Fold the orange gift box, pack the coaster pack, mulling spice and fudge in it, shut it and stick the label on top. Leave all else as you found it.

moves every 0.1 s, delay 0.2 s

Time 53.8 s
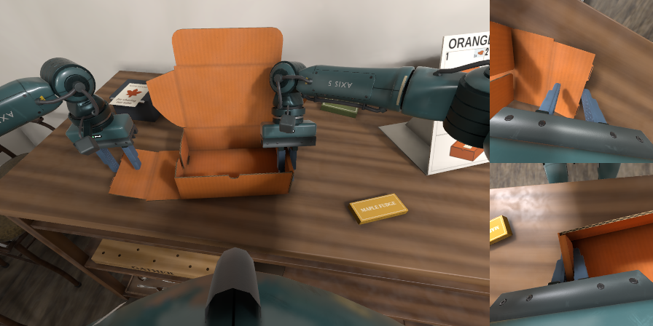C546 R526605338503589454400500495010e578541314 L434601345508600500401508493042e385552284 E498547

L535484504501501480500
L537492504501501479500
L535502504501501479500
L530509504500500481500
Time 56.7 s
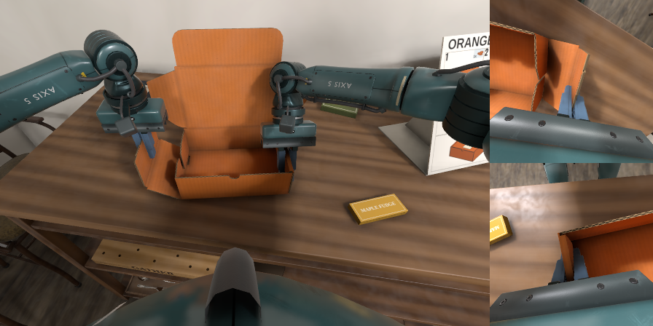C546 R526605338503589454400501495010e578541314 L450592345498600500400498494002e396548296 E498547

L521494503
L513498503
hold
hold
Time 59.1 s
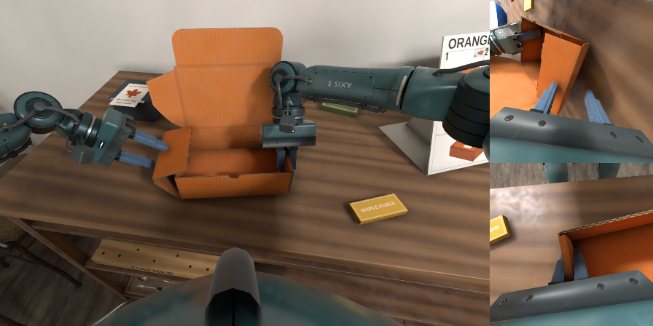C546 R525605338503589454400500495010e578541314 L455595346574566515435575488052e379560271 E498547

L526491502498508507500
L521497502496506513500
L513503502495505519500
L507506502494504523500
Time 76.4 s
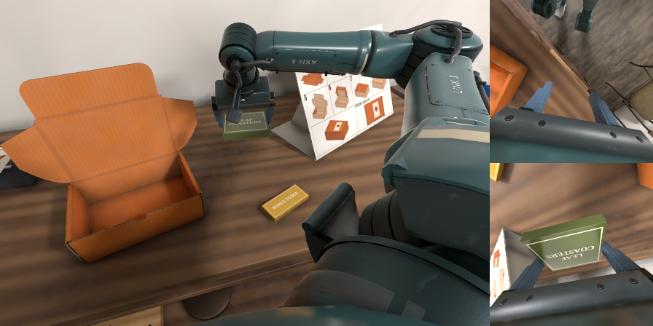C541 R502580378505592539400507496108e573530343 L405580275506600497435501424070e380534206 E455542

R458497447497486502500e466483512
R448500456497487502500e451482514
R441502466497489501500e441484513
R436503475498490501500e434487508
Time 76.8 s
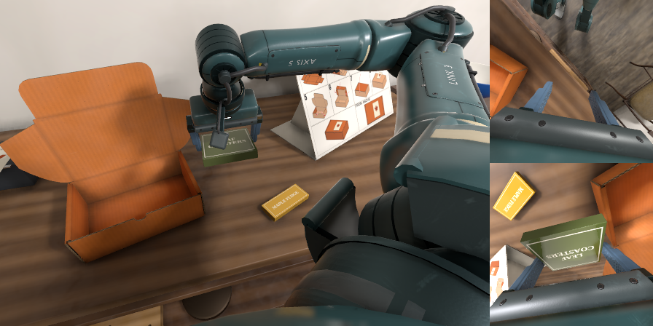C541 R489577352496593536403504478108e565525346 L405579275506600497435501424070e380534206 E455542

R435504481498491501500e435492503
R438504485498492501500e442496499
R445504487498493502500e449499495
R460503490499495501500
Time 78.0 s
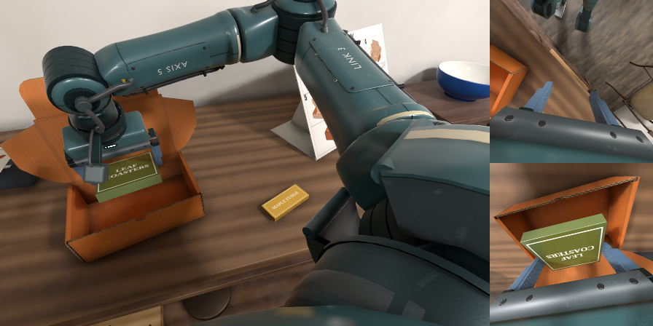C541 R444581337486595529410500456108e521520348 L405579275506600497435501424070e380534206 E455542

R497534502
R498532502
R500527501
R500521500
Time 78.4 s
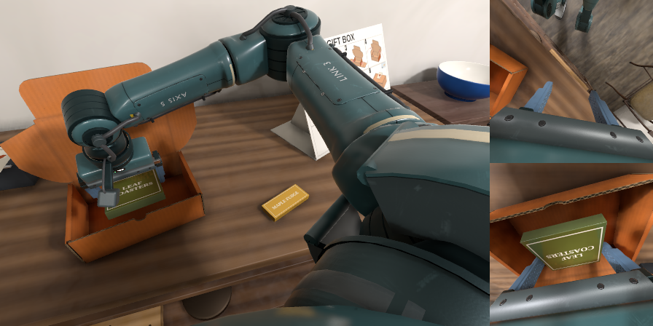C541 R442595338486595529411501454108e518527349 L405579275506600497435501424070e380534206 E455542

R500516500
R500513500
R501508500
hold
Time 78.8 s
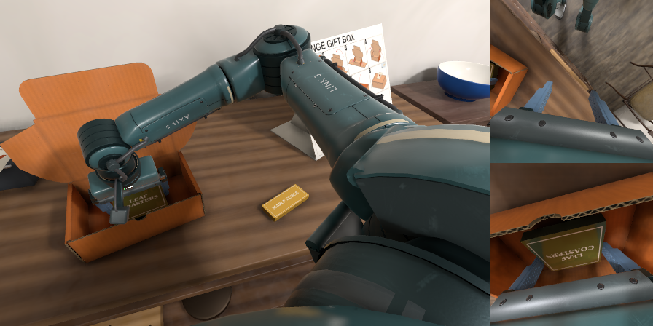C541 R442606338485594529411500454108e517533349 L405579275506600497435501424070e380534206 E455542

hold
R500500500500500500500
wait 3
R500500500500500500510
hold
R500498500
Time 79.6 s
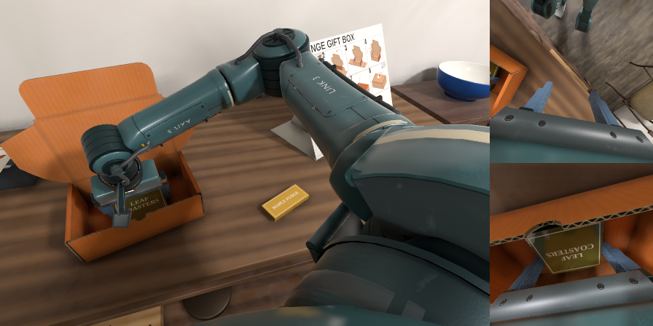C541 R442607338485594529411500454108e517533349 L405579275506600497435501424070e380534206 E455542

R500491500
R500482500
R501473499
R503464498
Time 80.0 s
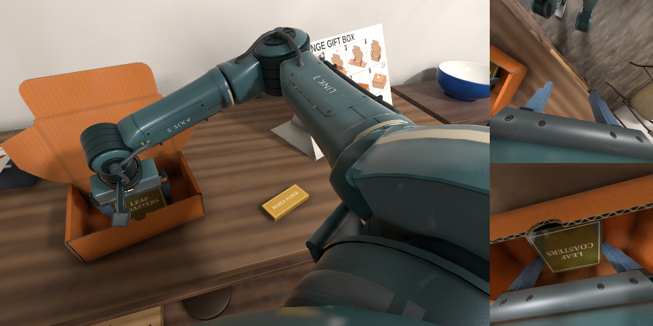C541 R442605338485594529411500454110e517533349 L405579275506600497435501424070e380534206 E455542

R506456497
R517456499498505501500
R538468505496513503500
R555479511495520505500
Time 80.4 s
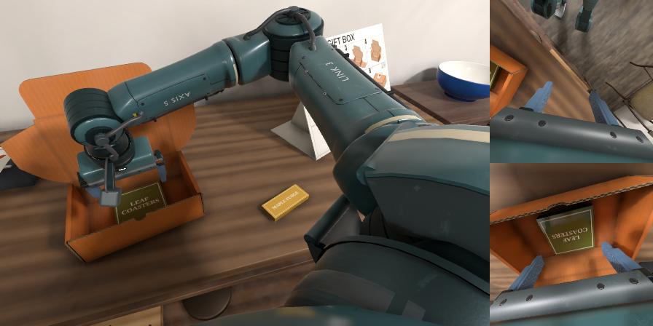C541 R443590337485594529411500454110e520525349 L405579275506600497435501424070e380534206 E455542

R561486513494522505500e565500501
R562488512494523505500e569505496
R563489513494523506500e572512489
R563491514494523506500e572517482
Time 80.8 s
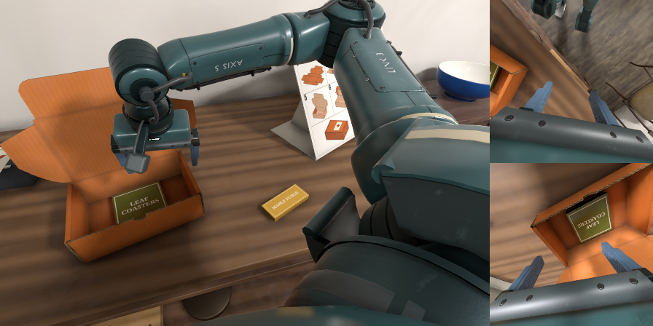C541 R464579341485595526403491478110e543523350 L405579275506600497435501424070e380534205 E455542

R564494515494523505500e570520474
R563497516494523504500
R562500517492523503500
R563503518490524501500
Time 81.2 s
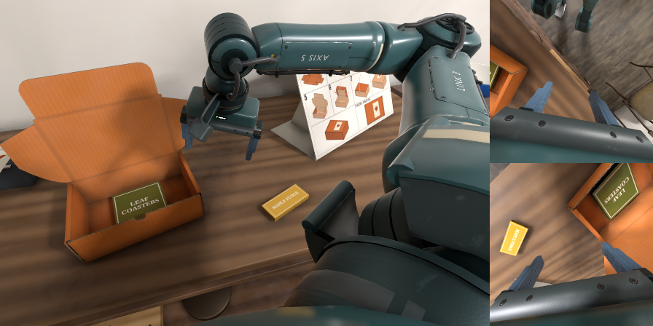C541 R492574347484596523403481514110e575529342 L405579275506600497435501424070e380534206 E455542

R563505519489524498500
R563508520488525497500
R562511521488525498500
R561513522488524498500
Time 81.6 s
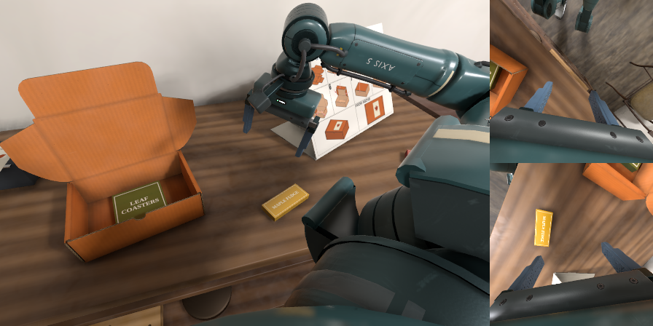C541 R520575354489598514415483549110e596541327 L405579275506600497435501424070e380534206 E455542

R562514521488524498500
R562514519488524497500e512499481
R561512516488524497500e510488485
R562511514490524497500e509484486
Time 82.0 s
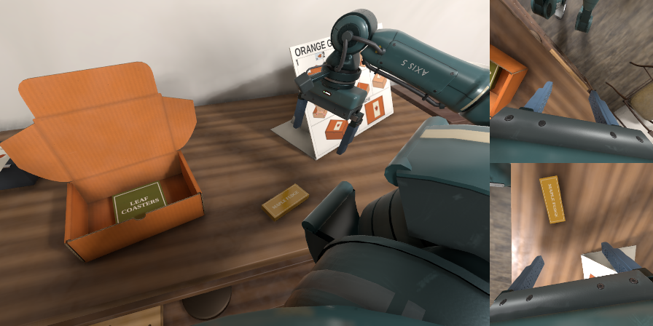C541 R547580363493600498439497579110e604546315 L405579275506600497435501424070e380534206 E455542

R564510514496525497500e510485483
R565509513502525496500e510491480
R565507510504525495500e508500482
R566506508504526495500
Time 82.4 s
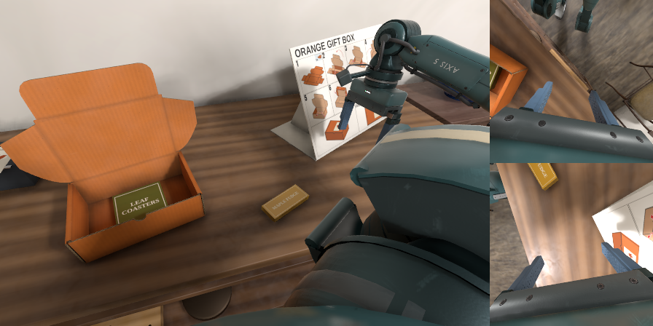C541 R574585369493599487471510595110e608541308 L405580275506600497435501424070e380534205 E455542

R565507506504525495500
R564506505504524495500
R560505504504523496500e502500494
R550504503503519497500e500503498
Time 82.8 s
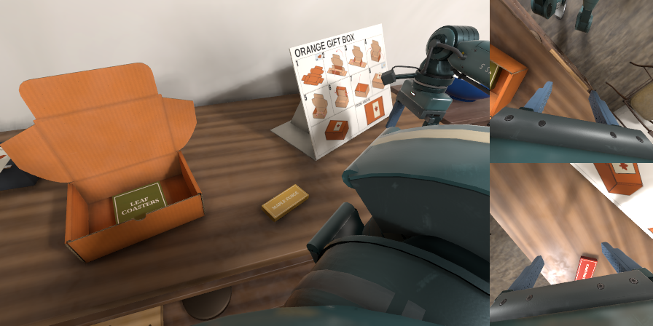C541 R603588372495600494510506599110e611540300 L405579275506600497435501424070e380534206 E455542

R537503503502513497500
R522502502501508497500
R510501501501504498500
hold
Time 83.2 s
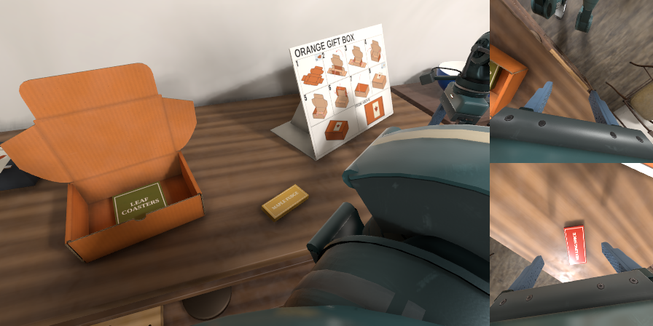C541 R625590373499600499538501593110e612541300 L405580275506600497435501424070e380534206 E455542

hold
hold
hold
R501508500500501500460
R502517500500502500460
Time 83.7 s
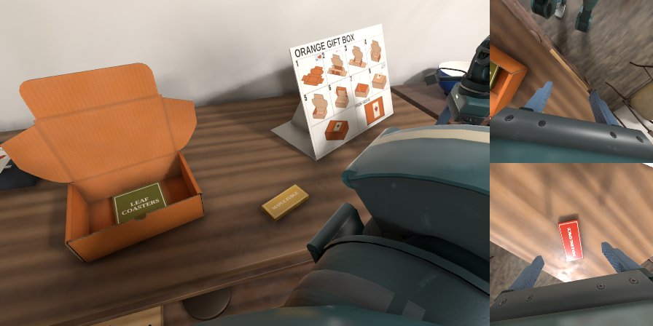C541 R627590373500600500541500591110e612540300 L405580275506600497435501424070e380534206 E455542

R502525500500502500460
R502529500
R501527500500501500500e499510501
R500522500
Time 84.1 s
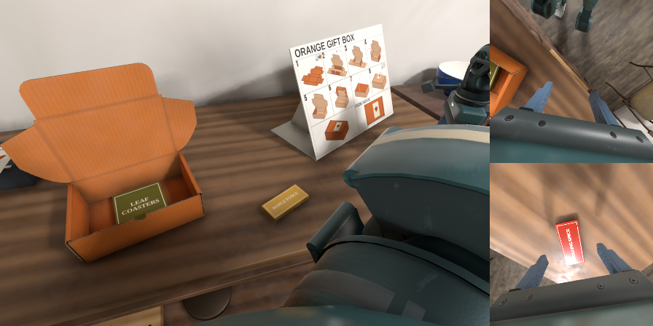C541 R628597373500600500543500590089e612542300 L405580275506600497435501424070e380534206 E455542

R500516500
R500513500
R500507500
hold
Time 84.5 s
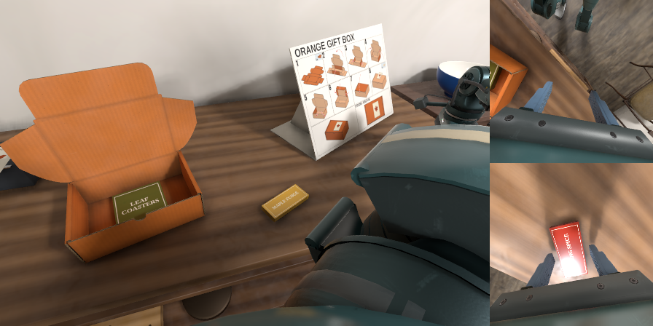C541 R628607373500600500544500590067e611545300 L405579275506600497435501424070e380534206 E455542

hold
R500500500500500500497
hold
hold
R500500500500500500497
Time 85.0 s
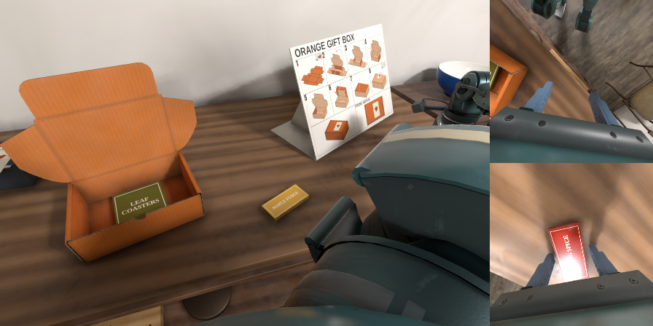C541 R628609373500600500544500590066e611545300 L405579275506600497435501424070e380534206 E455542

hold
R500500500500500500497
hold
R500500500500500500497
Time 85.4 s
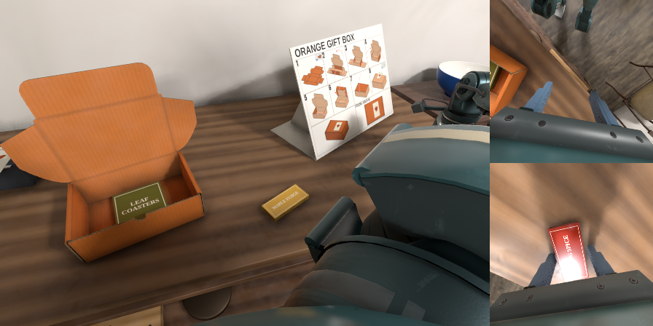C541 R628609373500600500544500590061e611545300 L405580275506600497435501424070e380534206 E455542

hold
R500500500500500500497
hold
R500500500500500500497
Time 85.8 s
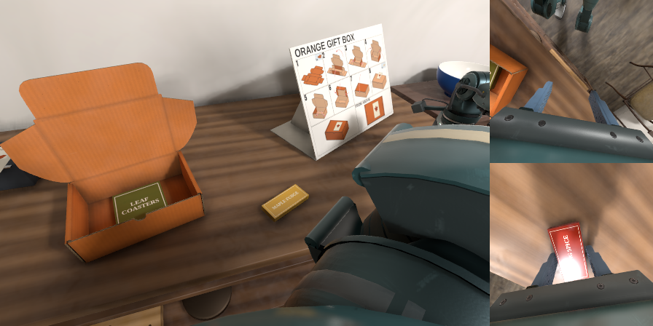C541 R628609373500600500544500590055e611545300 L405580275506600497435501424070e380534206 E455542

hold
R500500500500500500497
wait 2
R500498500
R500490500
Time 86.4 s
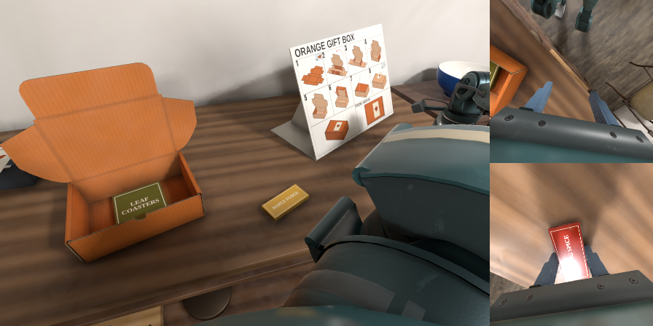C541 R628609373500600500544500590049e611545300 L405580275506600497435501424070e380534206 E455542

R499480500
R494468500500498500500
R485462500499494500500e501493497
R465472499498485500500
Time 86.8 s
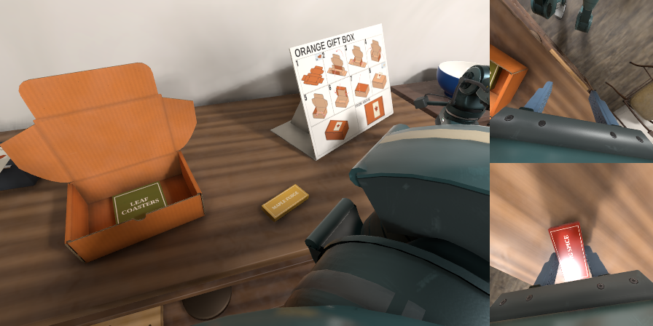C541 R628603373500600500543500590049e612542300 L405579275506600497435501424070e380534206 E455542

R446486500497477500500
R437492500497473501500
R434493499496471501500e496500510
R433492496496471501500e494500516
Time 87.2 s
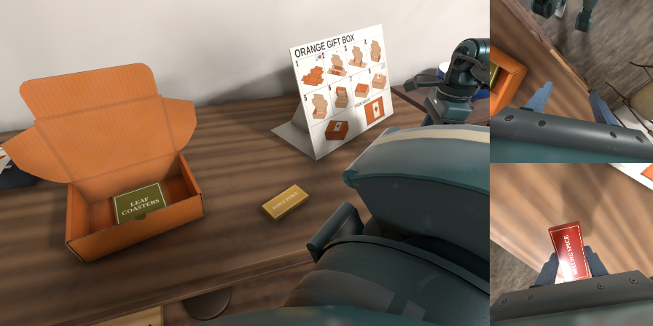C541 R613593373501600498524502597049e612541299 L405580275506600497435501424070e380534206 E455542

R433491494497471501500e493499517
R435490490498472501500e492499518
R436489487499472501500e491499519
R436488483500473502500e491499518
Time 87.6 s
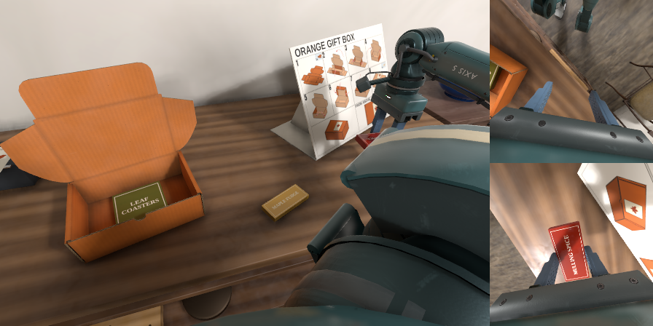C541 R584589372502600494480507598049e609540305 L405579275506600497435501424070e380534206 E455542

R438488480501474502500e489501519
R439487478502475502500
R439486476502475503500
R439488476501475503500
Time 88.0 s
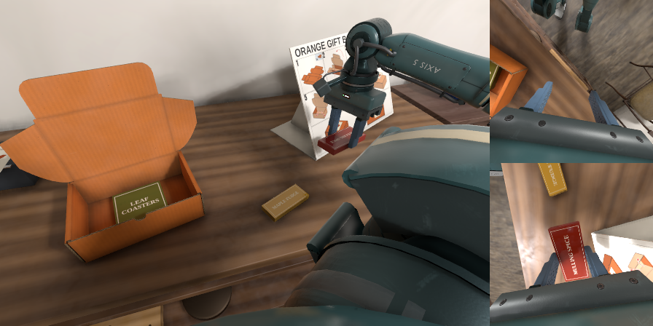C541 R556583365503600495442506581049e605540313 L405579275506600497435501424070e380534206 E455542

R439490477501475502500
R438493479501475502500
R436495480501475502500
R435498482500474502500
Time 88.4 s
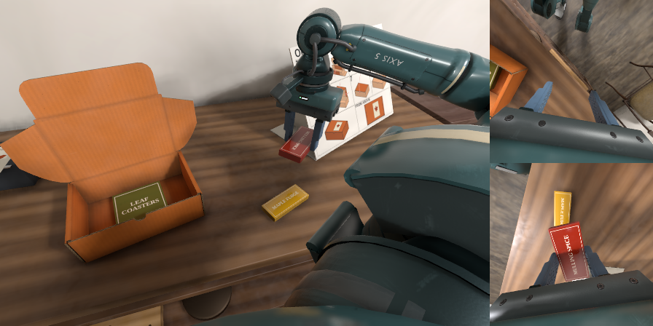C541 R529578355502600499415502553049e596538326 L405579275506600497435501424070e380534206 E455542

R435500484500474501500e445491534
R436503486500476500500e441493530
R435505487500475500500e437497525
R436509489499475501500e435498517
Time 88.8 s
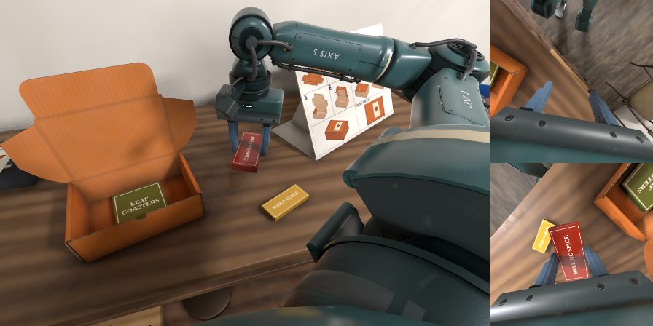C541 R501577347500600500401500516049e574535343 L405579275506600497435501424070e380534206 E455542

R436509490500476501500
R440508491500478501500
R446507492500480501500
R459506495500484501500
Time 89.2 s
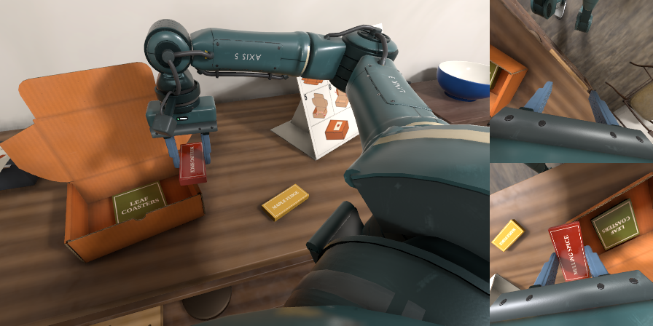C541 R472580341500600500402500478049e545534352 L405579275506600497435501424070e380534206 E455542

R474504497500490500500
R488502499500496500500
R497501501500499501500
hold
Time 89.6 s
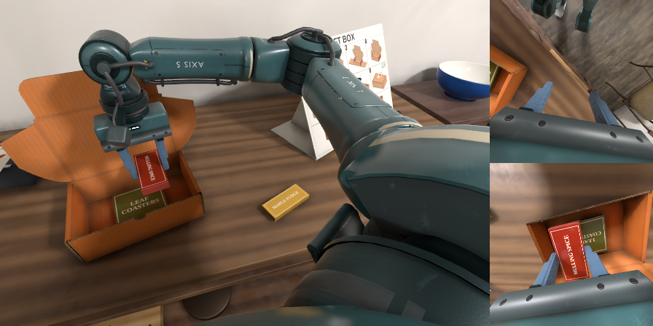C541 R454582338501600500411501455049e527535351 L405579275506600497435501424070e380534206 E455542

hold
R499510502
R499522504
R499530505
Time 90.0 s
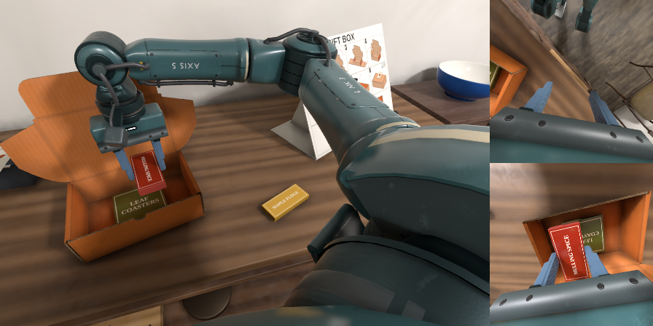C541 R453582339500600500411500454049e526535351 L405579275506600497435501424070e380534206 E455542

R499532505
R498529503
R499524502
R500518501
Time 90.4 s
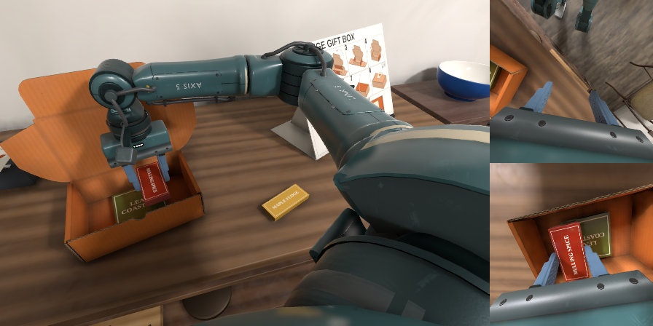C541 R452594341500600500411500454049e526540351 L405579275506600497435501424070e380534206 E455542

R500514500
R500507500
hold
R500501500
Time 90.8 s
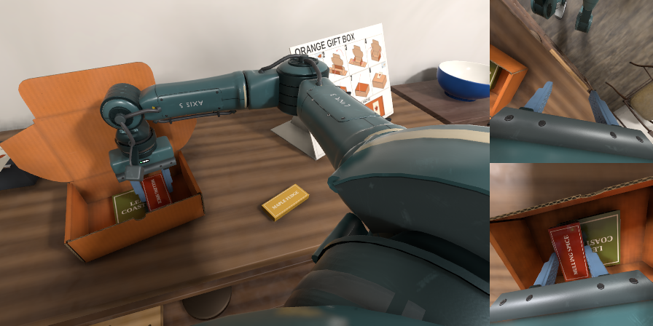C541 R452603341500600500411500454049e526544351 L405579275506600497435501424070e380534206 E455542

hold
R500501500500500500515
hold
hold
hold
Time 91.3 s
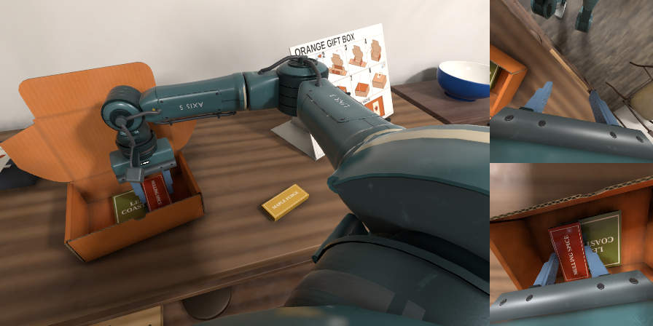C541 R452603341500600500411500454058e526544351 L405579275506600497435501424070e380534206 E455542

R500498500
R500492500
R500485500
R500478499
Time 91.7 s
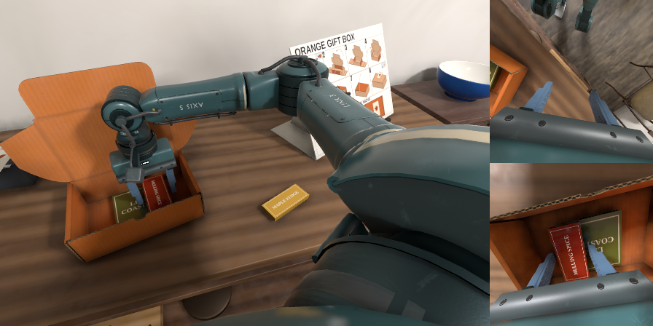C541 R452603341500600500411500454064e526544351 L405579275506600497435501424070e380534206 E455542

R501471498
R505462497500502500500e503480501 Le500500500
R509456498500504500500
R516459501500513500500
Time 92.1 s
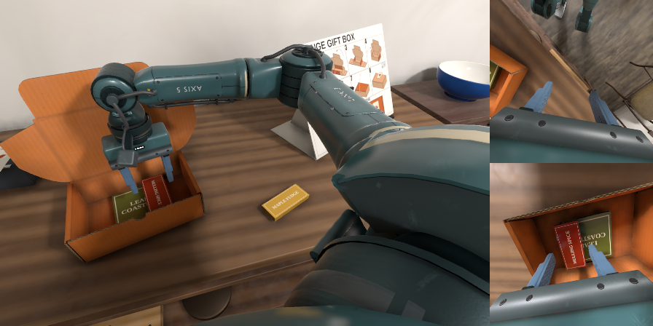C541 R453590340500600500410500455064e527538351 L405579275506600497435501424070e380534206 E455542

R524465505500523499500
R528473508500526499500
R529480508500526500500
R529489509500527500500
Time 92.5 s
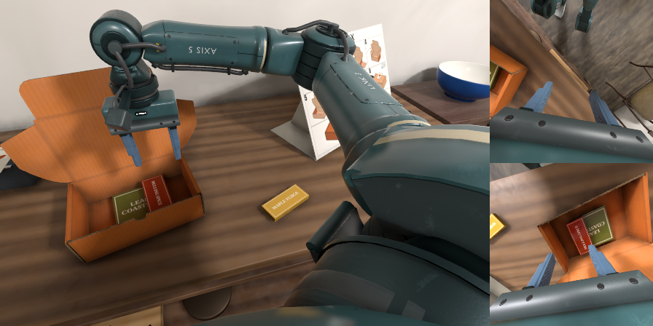C541 R461575341500600500403500478064e533532352 L405580275506600497435501424070e380534206 E455542

R529498508499527500500
R530511508499527499500
R530522508500527499500
R528532508500526500500
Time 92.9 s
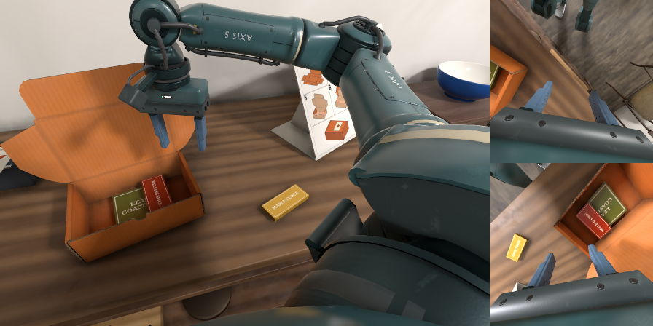C541 R474572345499600500402499518064e545531351 L405580275506600497435501424070e380534206 E455542

R524535507500523500500
R518529506500517500500
R512518503500510500500
R506509501500505500500
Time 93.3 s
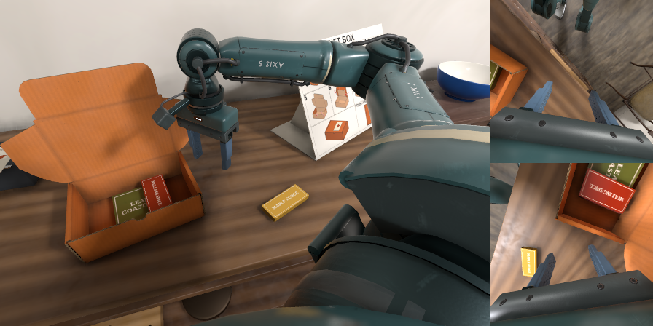C541 R486586348500600500416500555064e561537349 L405580275506600497435501424070e380534205 E455542

hold
hold
R500500500
B500500499
B498501490
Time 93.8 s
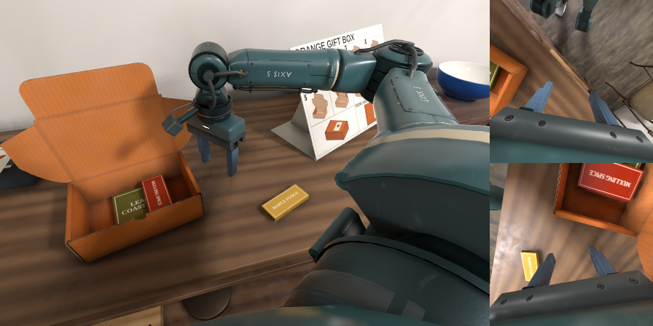C541 R487589349500600500419500559064e563538348 L405580275506600497435501424070e380534206 E455542

B495504474
B492507457
B490508444
B489509439
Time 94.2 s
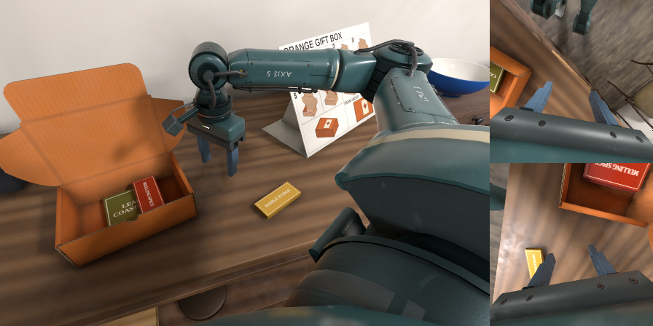C541 R488589349500600500419500559064e560538350 L405580275506600497435501424070e381534204 E455542

B489509440
B491508447
B493506460
B496503479
